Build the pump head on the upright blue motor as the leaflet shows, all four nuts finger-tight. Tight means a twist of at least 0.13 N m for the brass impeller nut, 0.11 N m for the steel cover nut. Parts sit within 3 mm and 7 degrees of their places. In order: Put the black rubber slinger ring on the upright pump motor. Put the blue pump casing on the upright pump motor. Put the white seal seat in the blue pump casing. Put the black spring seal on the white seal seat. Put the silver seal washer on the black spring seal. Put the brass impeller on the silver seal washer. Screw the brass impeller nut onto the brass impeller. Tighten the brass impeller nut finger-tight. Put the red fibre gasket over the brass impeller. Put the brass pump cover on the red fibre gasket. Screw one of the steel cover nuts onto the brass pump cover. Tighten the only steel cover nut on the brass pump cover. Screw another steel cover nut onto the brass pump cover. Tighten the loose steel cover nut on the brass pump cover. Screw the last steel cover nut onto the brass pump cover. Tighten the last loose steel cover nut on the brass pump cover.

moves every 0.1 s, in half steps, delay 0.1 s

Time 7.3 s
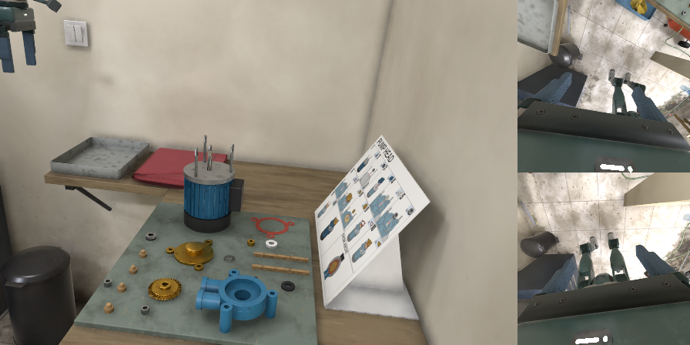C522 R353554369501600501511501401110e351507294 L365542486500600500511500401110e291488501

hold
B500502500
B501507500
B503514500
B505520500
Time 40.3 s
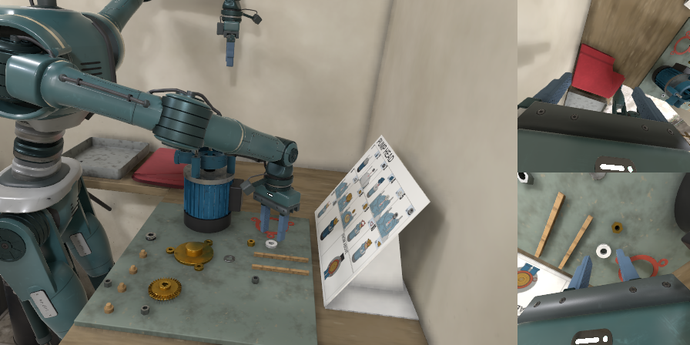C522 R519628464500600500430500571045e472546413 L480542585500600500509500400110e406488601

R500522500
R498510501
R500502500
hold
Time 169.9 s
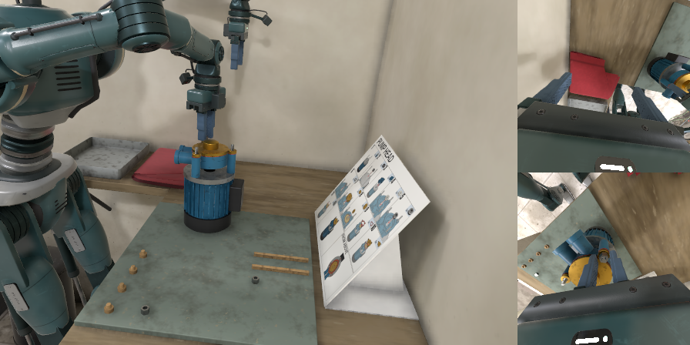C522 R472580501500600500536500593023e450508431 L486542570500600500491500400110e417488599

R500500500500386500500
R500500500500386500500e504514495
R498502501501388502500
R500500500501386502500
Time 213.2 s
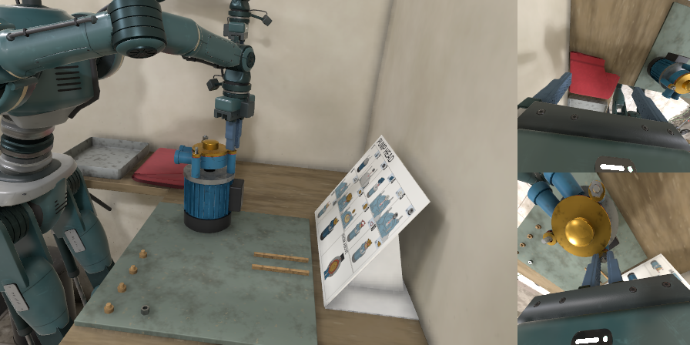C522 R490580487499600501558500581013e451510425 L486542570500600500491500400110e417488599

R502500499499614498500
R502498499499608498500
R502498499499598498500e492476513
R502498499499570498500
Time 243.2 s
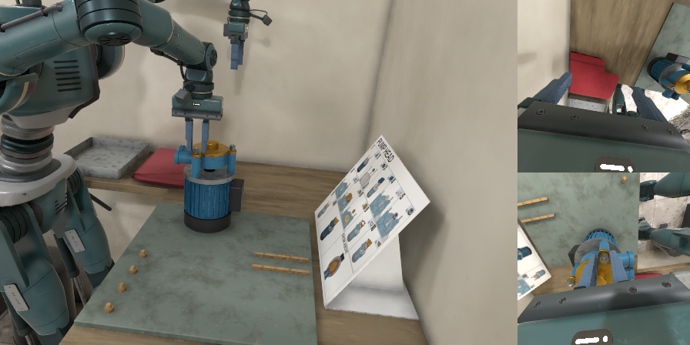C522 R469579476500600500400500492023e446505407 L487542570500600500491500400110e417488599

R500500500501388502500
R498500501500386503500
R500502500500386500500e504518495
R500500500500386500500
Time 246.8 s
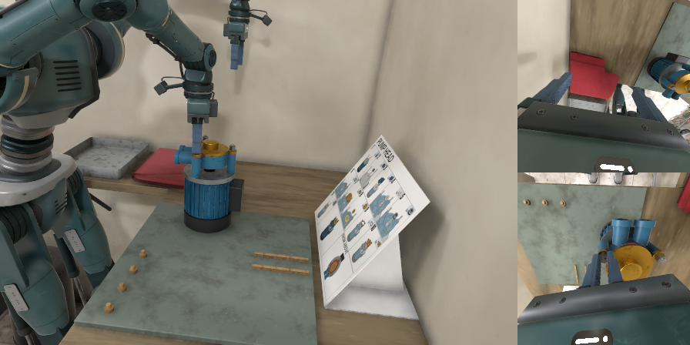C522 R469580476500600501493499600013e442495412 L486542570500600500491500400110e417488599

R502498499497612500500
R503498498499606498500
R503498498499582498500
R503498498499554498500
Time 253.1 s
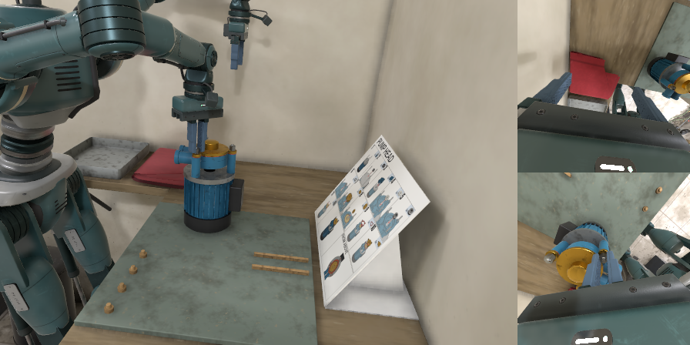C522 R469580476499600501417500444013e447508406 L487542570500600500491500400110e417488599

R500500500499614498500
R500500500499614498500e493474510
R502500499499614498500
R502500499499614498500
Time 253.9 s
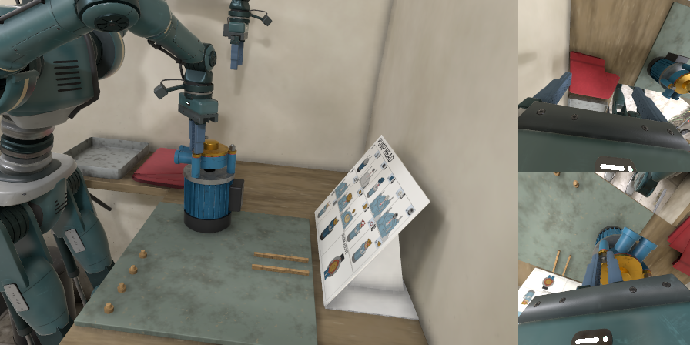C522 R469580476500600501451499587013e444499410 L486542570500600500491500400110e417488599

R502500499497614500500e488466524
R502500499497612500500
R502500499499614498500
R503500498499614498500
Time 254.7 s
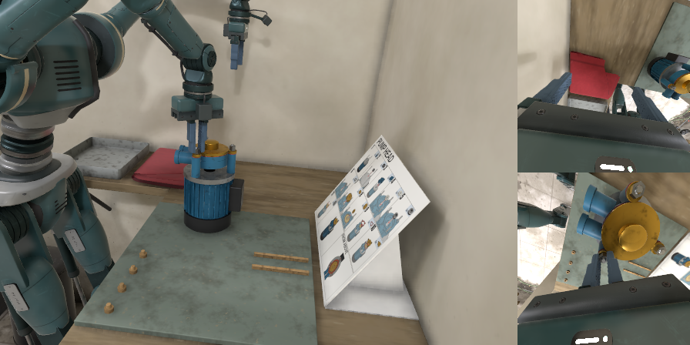C522 R469580476500600500590500543013e438487419 L486542570500600500491500400110e417488599

R503498498497556500500
R503498498497522500500
hold
hold
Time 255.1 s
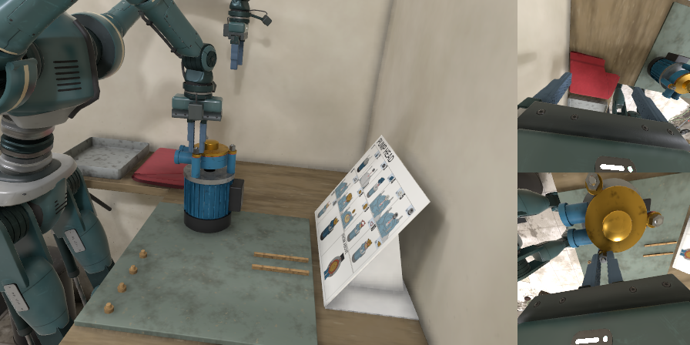C522 R469580476500600500600500502013e436483424 L486542570500600500491500400110e417488599

R500500500500500500500
hold
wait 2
R500500500500498500510
hold
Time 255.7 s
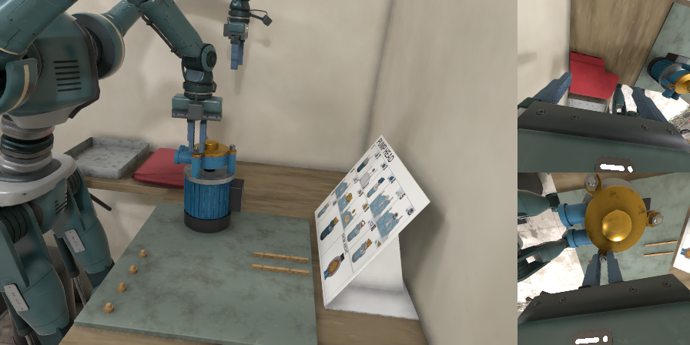C522 R469580476500600500600500501014e436483424 L487542570500600500491500400110e417488599

R500500500500500500500
hold
R500500500500498500500
R502500499500466500500
R502500499500424500500
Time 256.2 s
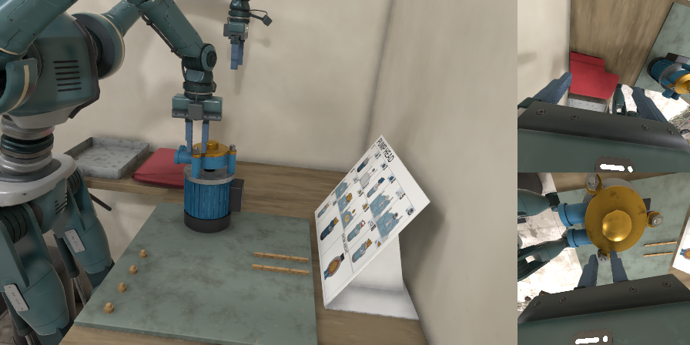C522 R469580476500600500600500504023e436483424 L487542570500600500491500400110e417488599

R502500499500396500500
R500500500500388500500
R500500500500386500500
R500500500500388500500
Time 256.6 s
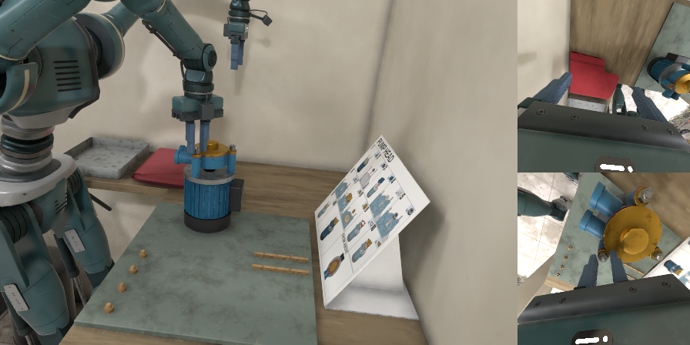C522 R469580476500600500571500571023e439488418 L487542570500600500491500400110e417488599

R500500500501388502500
R500500500500388503500
R500500500500388500500e511526485
R498500501500386500500
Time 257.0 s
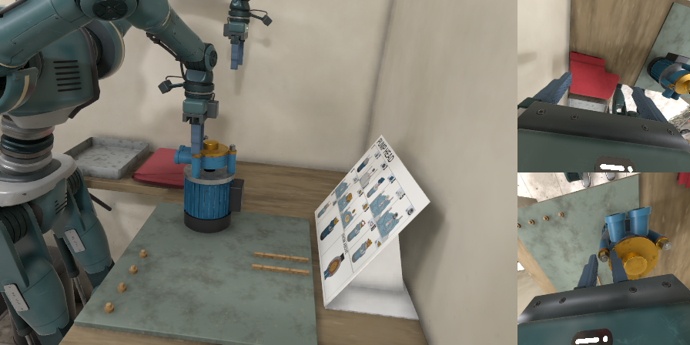C522 R470580476500600500497500600023e443495413 L487542570500600500491500400110e417488599

R498500501500386500500
R500502500501388502500
R500502500501386502500e507524485
R500500500500386500500
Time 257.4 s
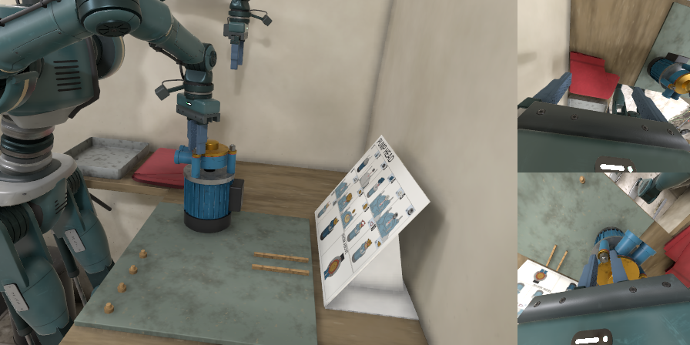C522 R470580476500600501425500566023e445501409 L487542570500600500491500400110e417488599

R498500501500386500500
R498500501501386502500
R500500500501388502500e505520494
R502500499500388500500
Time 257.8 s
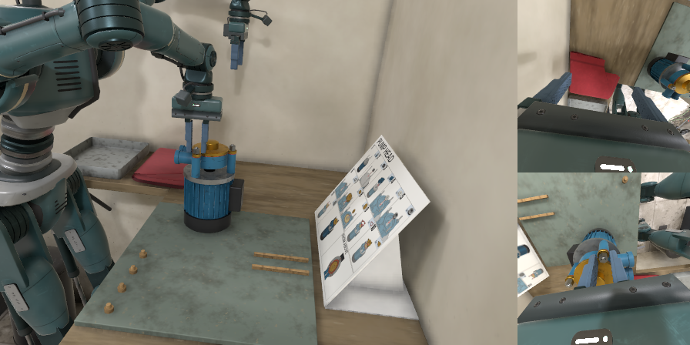C522 R469580476500600501401500490023e446506407 L487542570500600500491500400110e417488599

R500500500500386500500
R500500500500386500500
R500500500501386502500e504516495
R500500500500386503500
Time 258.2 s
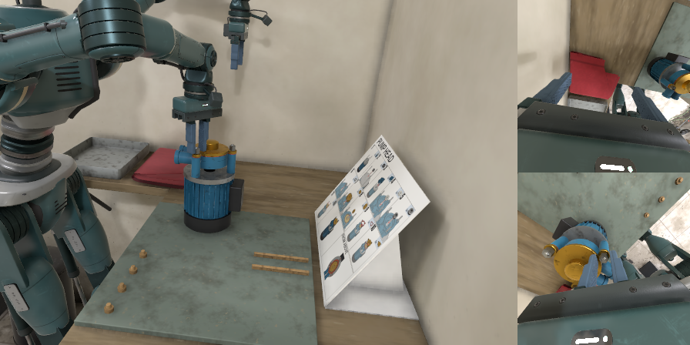C522 R470580476500600500439500420023e447510406 L487542570500600500491500400110e417488599

R500500500500386500500
R498502501500386500500
R500502500500394500500e503510500
R500500500500408500486
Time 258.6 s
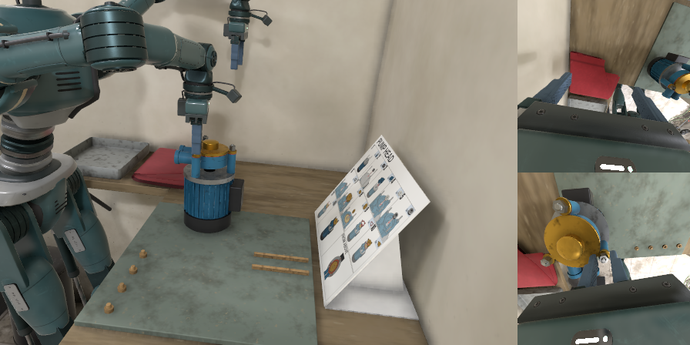C522 R469580476500600500517500401023e448514405 L487542570500600500491500400110e417488599

R500500500500438500500
R500500500500472500500
R500500500
hold
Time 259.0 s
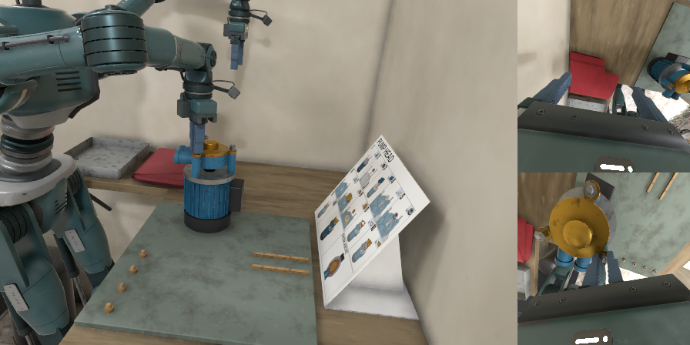C522 R469580476500600500551500414014e448515405 L487542570500600500491500400110e417488599

R500500500500536500494
R500500500500582500500
R500500500500612500500e497484502
R500500500500620500500
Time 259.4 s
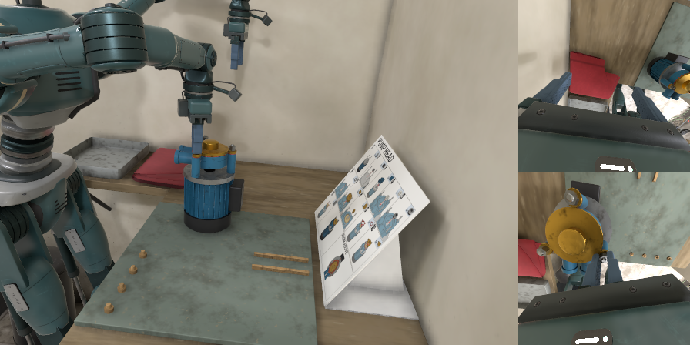C522 R469580476500600500516500401013e448515405 L487542570500600500491500400110e417488599

R500500500500620500500
R500500500499620498500e496482505
R500500500499620498500
R500500500499622498500e494474509
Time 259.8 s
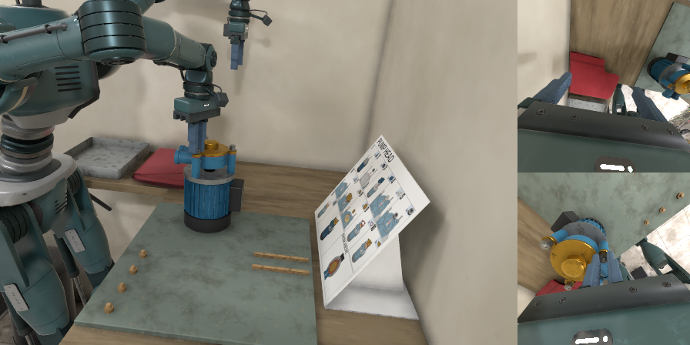C522 R469580476500600500435500424013e447511406 L487542570500600500491500400110e417488599

R500500500499620498500
R500500500499620498500
R500500500500622500500e494476509
R502500499500620500500
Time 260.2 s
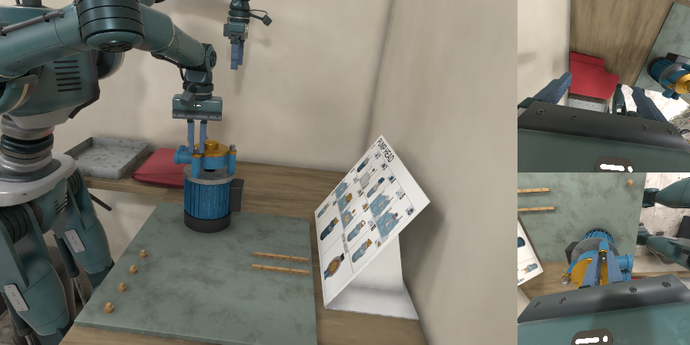C522 R469580476500600501400500501013e446507407 L487542570500600500491500400110e417488599

R502500499499620498500
R502500499499622498500
R502500499499620498500e489468515
R502500499499620498500
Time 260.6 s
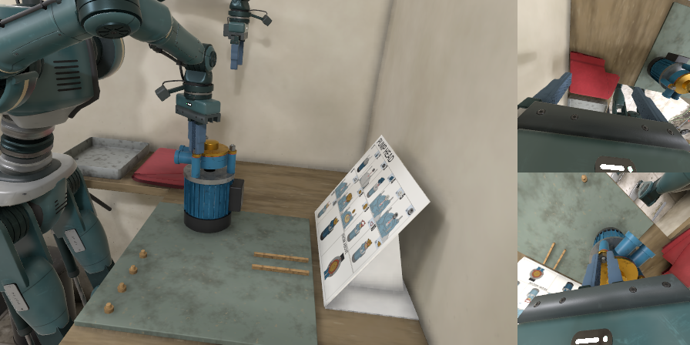C522 R469580476500600501437500578013e445502409 L486542570500600500491500400110e417488599

R502500499499606498500
R502500499499588498500
R502500499499570498500
R502500499499554498500
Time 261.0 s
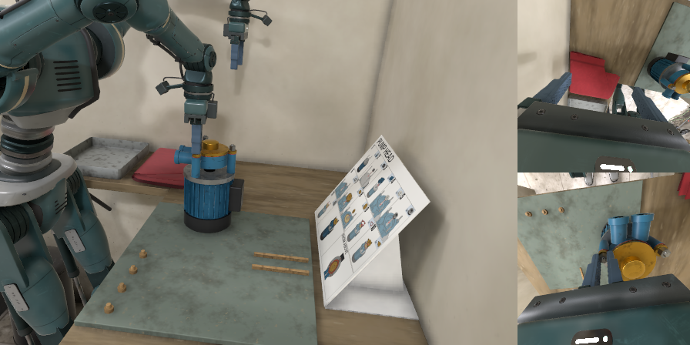C522 R469580476500600500503500600013e443496412 L486542570500600500491500400110e417488599

R502500499500540500500
R502500499500530500500
R502500499500520500500
hold
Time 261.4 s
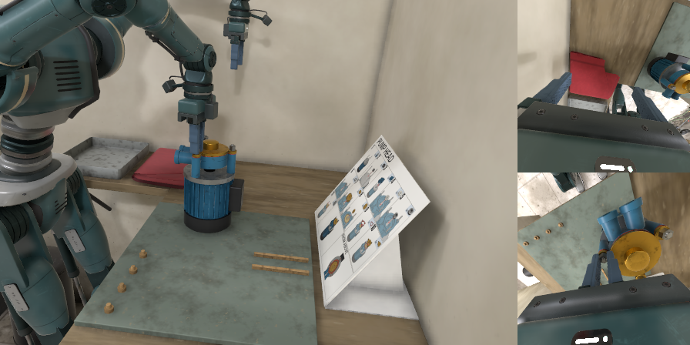C522 R469580476500600500530500596013e442494413 L486542570500600500491500400110e417488599

hold
R502500499500502500511
hold
hold
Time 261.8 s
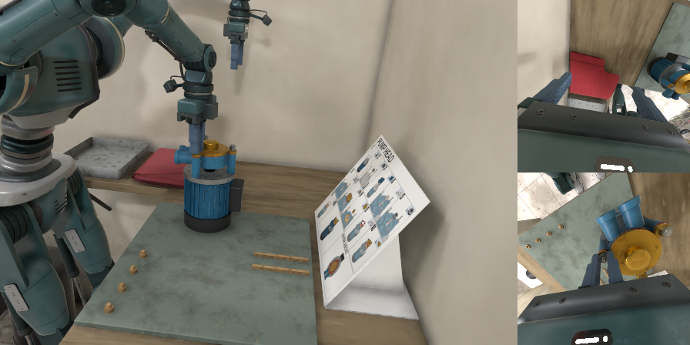C522 R469580476500600500532500595019e442494413 L486542570500600500491500400110e417488599

hold
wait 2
R500482500
R499460498500498500526
R497436490
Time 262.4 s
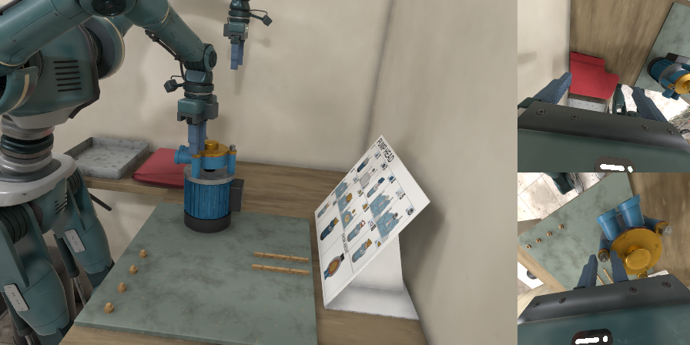C522 R469579476500600500532500595024e442493413 L487542570500600500491500400110e417488599

R489426475e467462472
R481430450e456462450
R470444428e449474431
R465456414
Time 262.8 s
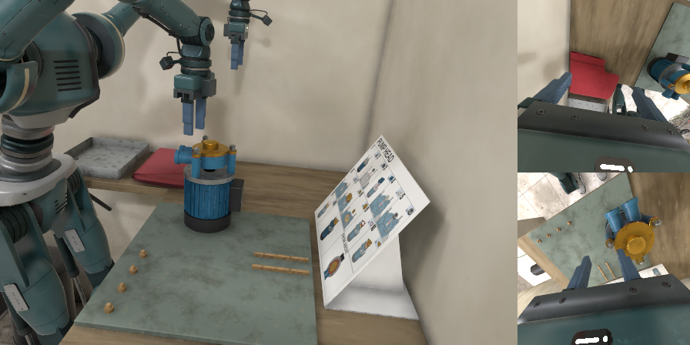C522 R467565471501600500531500595050e435486407 L487542570500600500491500400110e417488599

R465460412
R467464418
R470470428498502501500
R478478447
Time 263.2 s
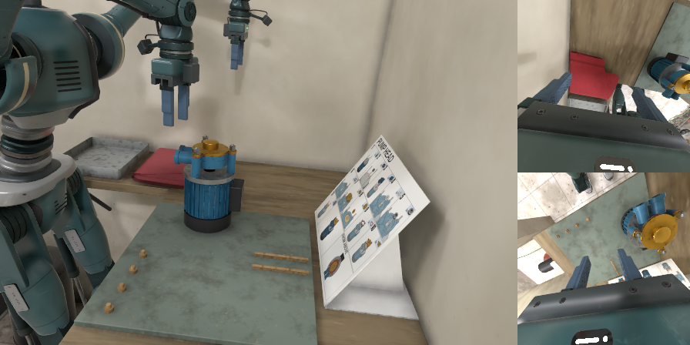C522 R460556453501600501531499595050e423485389 L487542570500600500491500400110e417488599

R487486465
R494492485
hold
hold
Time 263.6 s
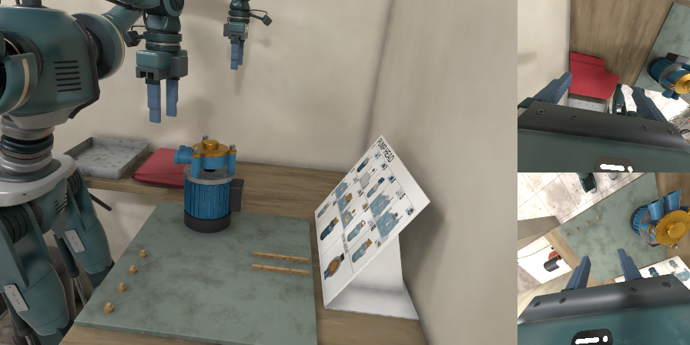C522 R457553444500600500532500595050e416486382 L487542570500600500491500400110e417488599

hold
hold
hold
hold
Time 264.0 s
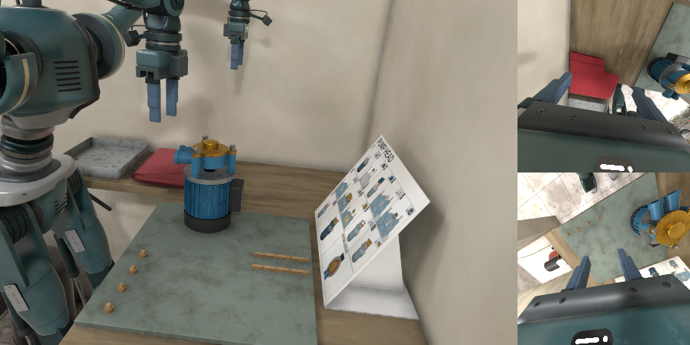C522 R457553444500600500532500595050e416485382 L487542570500600500491500400110e417488599

hold
hold
hold
hold
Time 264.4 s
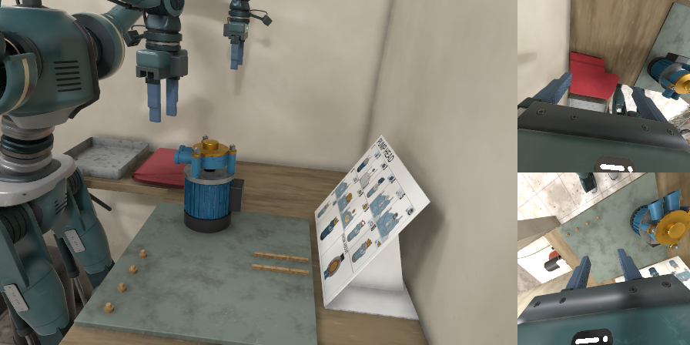C522 R457553445500600500532500595050e417485382 L487542570500600500491500400110e417488599

hold
hold
hold
hold
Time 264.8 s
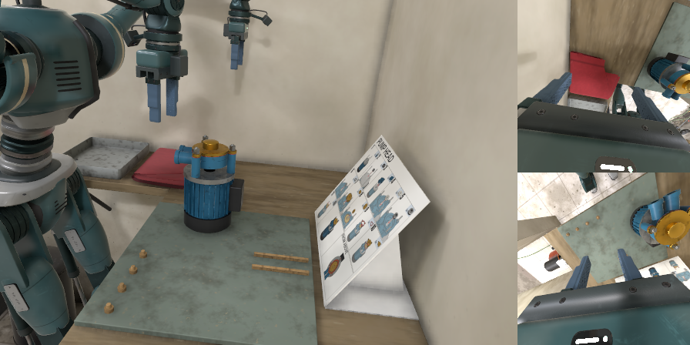C522 R457553445500600500532500595050e417485382 L487542570500600500491500400110e417488599

done
